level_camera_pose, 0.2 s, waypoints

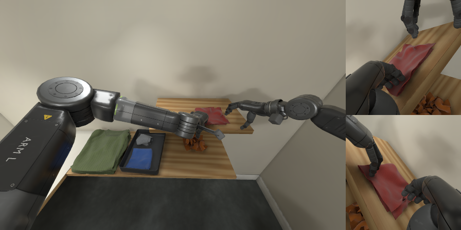R 290 332 427, -18 94 29, -55 -34 77, 76, tips 15 1 125, 21 92 125, 4 92 125, -13 93 121, -27 94 107. L 138 377 417, 19 93 32, -46 37 -80, 76, tips 15 -1 124, 21 -92 125, 4 -92 125, -12 -92 122, -27 -94 107. Base. Head 0 35. Camera 707, 0 58 81, 100 0 0
R573583357482594529445466577076t500500500i500500500m500500500r500500500l500500500 L534594354519593532454537420076t500500500i500500500m500500500r500500500l500500500 B500500500 E500500

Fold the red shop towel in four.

R571585355481593532453463580076 L534595354519593532454537419074i500502501m500502500l500500501 B500501500
